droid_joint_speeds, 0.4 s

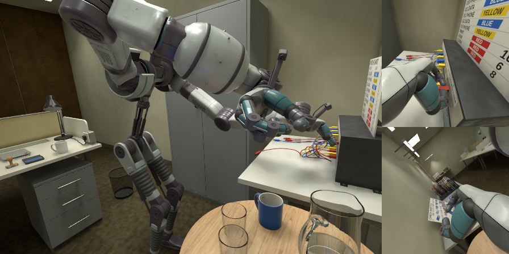R joints 139 53 -139 102 43 -109 -154, 736 -596 1158, 66 -67 -34, -71 -70 0, 7, tips 24 39 133, 26 78 135, 9 54 93. L joints 69 1 -38 66 -23 -93 127, 958 72 925, 64 -3 -77, -5 -100 -1, 0, tips 21 -44 132, 27 -73 136, 8 -55 78. Torso joints 492. Base. Camera 702 -926 1251, -41 88 -24, 91 40 -7

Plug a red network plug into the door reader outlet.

[0.00, 0.00, 0.00, 0.01, 0.00, 0.00, 0.00, 0.94, 0.000, 0.000, 0.000, 0.000, 0.000, 0.000, 0.000, 0.000, 0.000, 0.00, 0.00, 0.00, 0.01, 0.00, 0.00, 0.00, 0.98, -0.014, 0.040, 0.018, -0.009, -0.042, 0.023, 0.000, 0.000, 0.000, 0.000, 0.000, 0.000, 0.000]
